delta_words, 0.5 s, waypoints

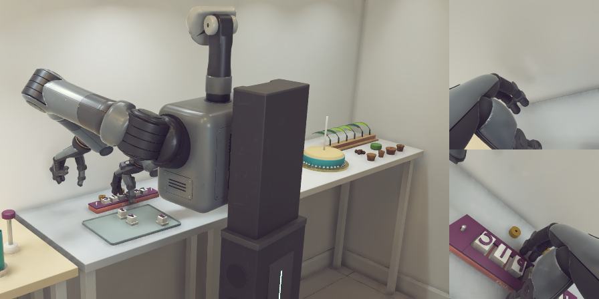R -307 738 1826, 1 100 1, -68 0 73, 61, tips 17 8 124, 27 85 125, 6 85 125, -13 42 58. L -467 657 1747, -1 100 1, 93 1 -36, 55, tips 17 -12 123, 27 -84 125, 6 -82 125, -13 -40 67. Base. Camera 763, 1 29 96, 100 -4 0

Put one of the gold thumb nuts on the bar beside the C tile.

R right 18 up 56 away 17 open 14t500493500i501507500m500507500r500499508 L right 2 away 3 cw 1 close 13t500495500i500505500m500503500r500500499
